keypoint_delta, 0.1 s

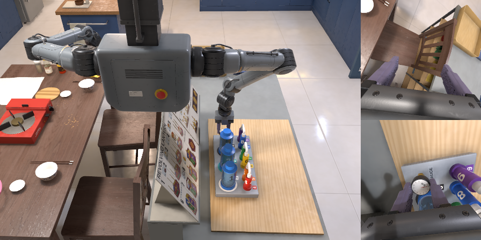R 200 1195 1301, 0 100 -1, 100 0 -4, 39. L -432 975 1706, 24 83 51, 92 -36 14, 94. Base. Camera 1304, -2 65 76, 100 2 0

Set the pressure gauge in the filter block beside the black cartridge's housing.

R500504500508500500492500500 L500500500 B500500500
